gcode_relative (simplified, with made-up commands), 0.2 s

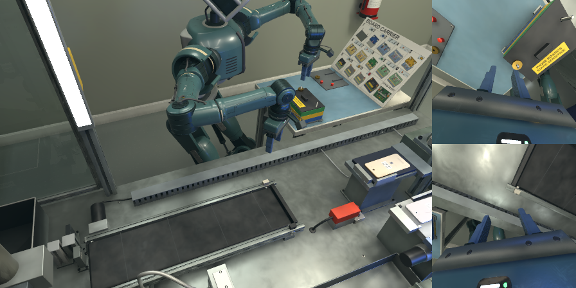R 401 -323 159, 0 -1 -100, -14 -99 1, 60. L 390 217 119, 1 0 -100, -28 -96 0, 34. Base. Camera 555 -1099 894, -31 65 -69, 90 43 -1

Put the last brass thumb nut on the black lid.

T2 G91 G1 X2.7 Y22.7 Z-0.4 A-0.3 B0.4 C14.6 S34.1
